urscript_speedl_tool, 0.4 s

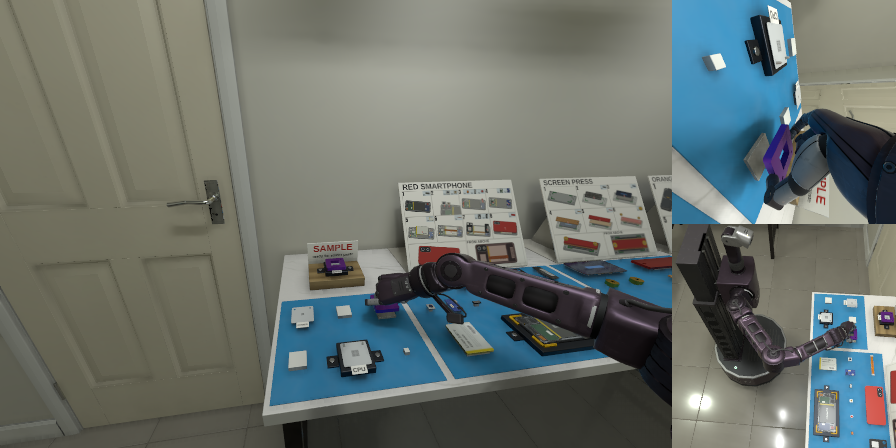R 114 376 468, -9 77 64, -99 0 -14, 34, tips 13 7 95, 13 71 95, 5 38 53, -8 35 47, -18 35 43. Base. Camera 408, 0 35 94, 100 0 0

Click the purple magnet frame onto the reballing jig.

speedl(in_tool([0.100, 0.115, -0.094, 0.00, 0.00, 0.00]), a=5)
rq_move(195)
set_thumb([0.000, 0.000, 0.000])
set_index([0.000, 0.000, 0.000])
set_middle([0.000, 0.000, 0.000])
set_ring([0.000, 0.000, 0.000])
set_little([0.000, 0.000, 0.000])
set_base([0.000, 0.000, 0.000])
